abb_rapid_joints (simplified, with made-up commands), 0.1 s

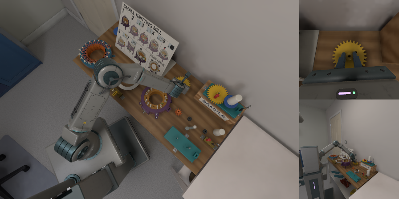R joints 62 57 -43 94 -84 -41 -93, 101 -671 28, 22 -52 -82, -92 -39 0, 22. Torso joints 483. Base. Camera -108 -324 937, 24 -12 -96, -51 -86 -2
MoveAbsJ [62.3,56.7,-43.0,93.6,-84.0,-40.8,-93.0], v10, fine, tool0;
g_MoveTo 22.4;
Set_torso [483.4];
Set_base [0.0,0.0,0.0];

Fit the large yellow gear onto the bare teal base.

MoveAbsJ [61.3,53.9,-44.8,95.7,-86.0,-40.4,-90.1], v150, fine, tool0;
g_MoveTo 0.0;
Set_base [-0.2,0.0,0.0];
